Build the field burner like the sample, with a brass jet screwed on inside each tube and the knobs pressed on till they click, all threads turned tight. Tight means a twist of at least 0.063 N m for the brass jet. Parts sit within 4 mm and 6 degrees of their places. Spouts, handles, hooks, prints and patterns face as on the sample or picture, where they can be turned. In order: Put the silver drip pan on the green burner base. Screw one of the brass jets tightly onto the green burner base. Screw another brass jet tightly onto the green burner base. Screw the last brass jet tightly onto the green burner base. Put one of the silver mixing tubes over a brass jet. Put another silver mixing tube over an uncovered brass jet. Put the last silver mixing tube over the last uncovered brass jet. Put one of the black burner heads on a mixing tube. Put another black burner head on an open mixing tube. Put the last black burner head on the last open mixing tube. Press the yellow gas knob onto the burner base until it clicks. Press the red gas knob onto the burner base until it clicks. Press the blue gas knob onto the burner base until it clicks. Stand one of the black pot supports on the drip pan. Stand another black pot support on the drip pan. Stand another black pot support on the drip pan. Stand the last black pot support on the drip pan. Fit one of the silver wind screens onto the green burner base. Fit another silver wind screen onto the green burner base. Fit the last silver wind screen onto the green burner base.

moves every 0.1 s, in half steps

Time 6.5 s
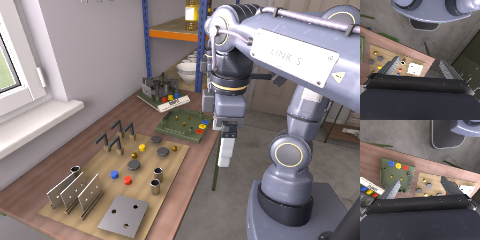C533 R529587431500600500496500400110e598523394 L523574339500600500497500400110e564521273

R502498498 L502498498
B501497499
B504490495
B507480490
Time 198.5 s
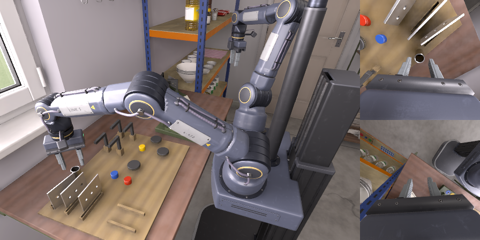C533 R574594539500600500530500404040e603522468 L409637385500600500408500461046e482557364

L502500500
hold
hold
hold
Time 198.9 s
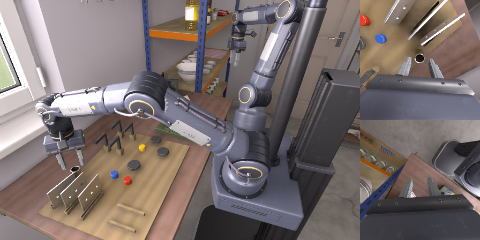C533 R574594539500600500530500404040e603522468 L409637385500600500408500461046e482557364

hold
hold
L502498500
hold
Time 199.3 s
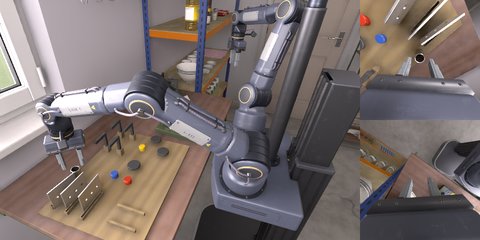C533 R574594539500600500530500404040e603522468 L409637385500600500408500461046e482557364

hold
L504512500
L504528500
L504538498
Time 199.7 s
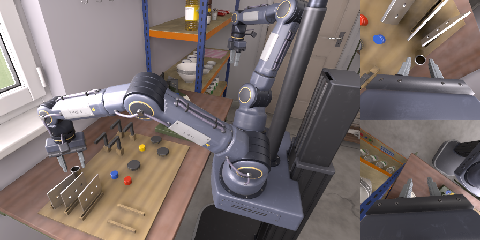C533 R574594540500600500530500404040e603522468 L410641385500600500408500461046e481558365

L502536498
L502526498
L502514500
L502506500
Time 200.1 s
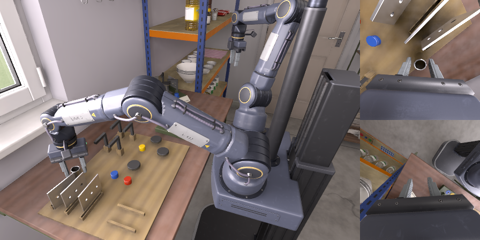C533 R574594539500600500530500404040e603522468 L410646385500600500408500461046e480560365

hold
hold
L502498498500500500460
L502498498500500500460
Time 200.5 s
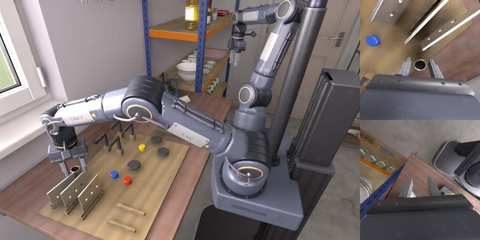C533 R574594539500600500530500404040e603522468 L410646385500600500408500461046e480560365

L502498500502500500460
L502498500502500502460
L502500498500500502469
hold
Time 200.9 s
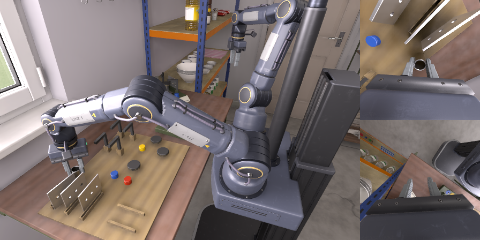C533 R574594540500600500530500404040e603522468 L410646385500600500408500461030e480559364

L500496498
L502480500
L502458500
L504426502500502500500
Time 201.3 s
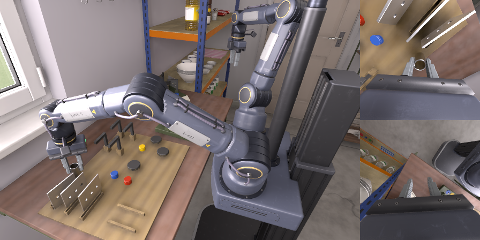C533 R574594539500600500530500404040e603522468 L410641385500600500408500461030e481558364

L508402506
L521396519
L537402532
L558428549500502500500
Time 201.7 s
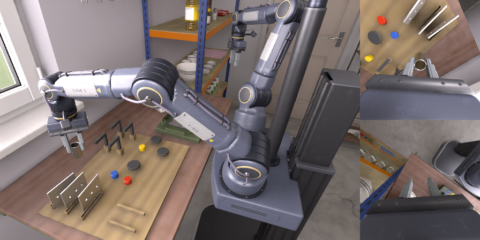C533 R574594539500600500530500404040e603522468 L415620390499600500408499462030e487550365

L573458563
L581482570500502498500
L583498574500502498500
L583506574
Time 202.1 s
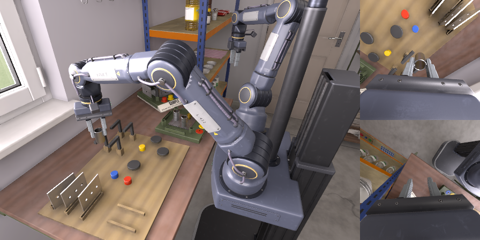C533 R574594540500600500530500404040e603522468 L431617406500600500407500463030e497540367

L585508574
L585506574502502500500
L585506574
L585506574500502500500
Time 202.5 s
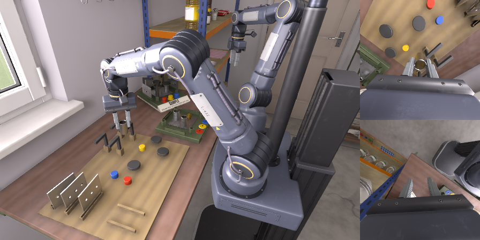C533 R574594540500600500530500404040e603522468 L449619422500600500407500464030e503535371

L583506574
L583506574
L583508572502502500500
L583506572
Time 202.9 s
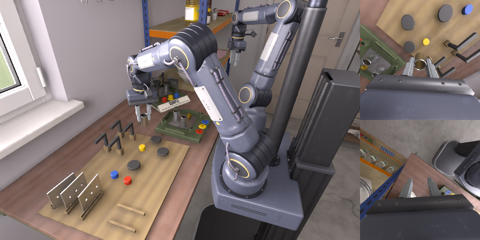C533 R574594540500600500530500404040e603522468 L467621438499600500406500465030e508533378

L583506572
L583506572500502498500
L583508572
L581506572
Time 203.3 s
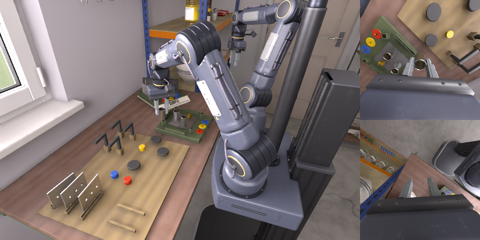C533 R574595540500600500530500404040e603522468 L484623455500600500406500466030e512533387

L585506574
L583506572500502500500
L581506570
L581506570502502500500
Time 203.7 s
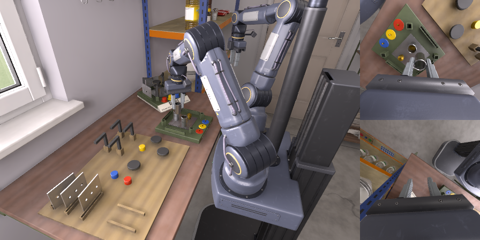C533 R574595540500600500530500404040e603522468 L501625471500600499406500466030e517534399

L579508569
L564514553
L546520538
L525522519
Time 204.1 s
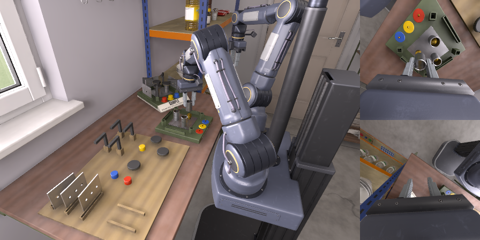C533 R574595540500600500530500404040e603522468 L513628482500600500406500467030e522538410

L510522506500502500500
L502514498
L500506498
hold
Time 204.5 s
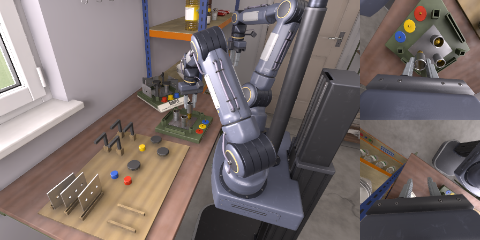C533 R574594540500600500530500404040e603522468 L513631482500600500405500468030e522539412

hold
hold
hold
hold
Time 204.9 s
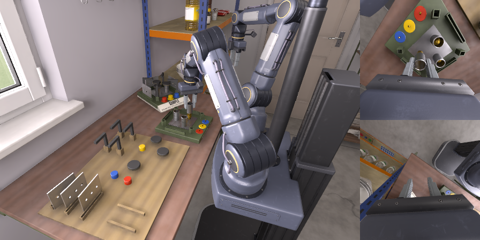C533 R574595540500600500530500404040e603522468 L513631482500600500405500468030e522539412

L500498496
hold
hold
hold
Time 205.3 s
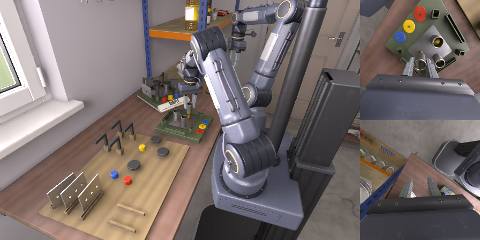C533 R574595540500600500530500404040e603522468 L513632482500600500405500468030e521539412

L502502498
L502506498
L502510496
L500512496
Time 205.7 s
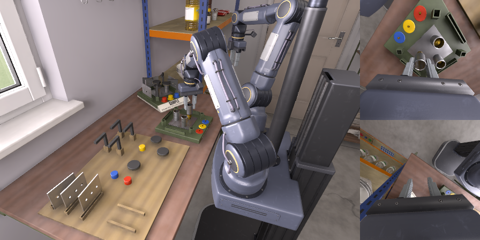C533 R574595540500600500530500404040e603522468 L513633482500600500405500468030e521540412

L500518498
L502524498
L502530498
L500530498
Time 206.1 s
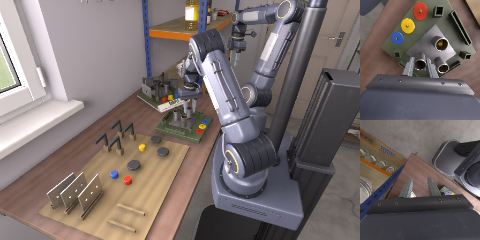C533 R574595540500600500530500404040e603522468 L513639482500600500405500468030e521541414

L500524496
L500514498502500500500
L502504498
hold
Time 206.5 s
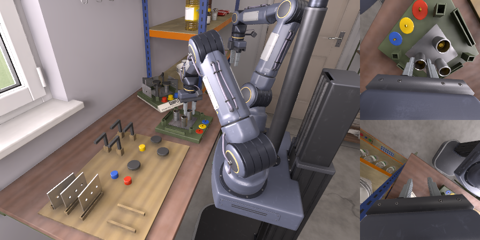C533 R574594540500600500530500404040e603522468 L513641482500600500405500468030e520542415

hold
L500498498
hold
hold
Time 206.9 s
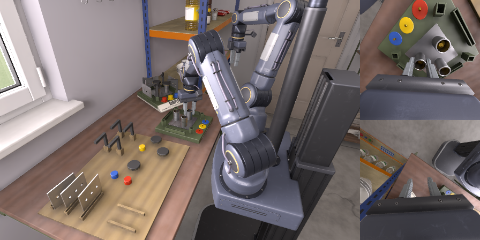C533 R574595540500600500530500404040e603522468 L513641482500600500405500468030e520542415

hold
L502498498500500500510
L502498498500500500508
hold
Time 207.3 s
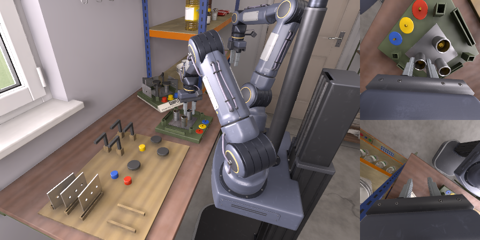C533 R574594540500600500530500404040e603522468 L513641482500600500405500468034e520542415

hold
hold
L502488498
L502474496
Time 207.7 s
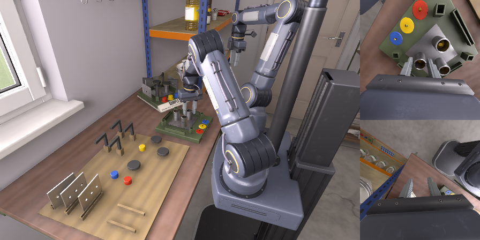C533 R574595540500600500530500404040e603522468 L513640482500600500405500468038e520542415

L496454490500496502500
L487440483500492502500
L470448465500490500500
L454476446500490498500
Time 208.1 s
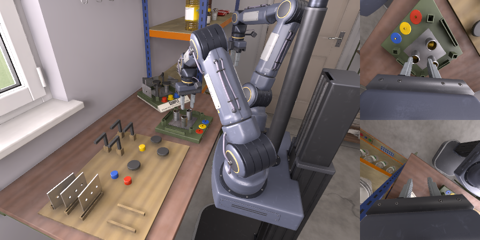C533 R574595540500600500530500404040e603522468 L509630477500600500407500462038e521537408

L439500431500490500500
L431512425500490500526
L428518419500490500500
L428522419500490500500
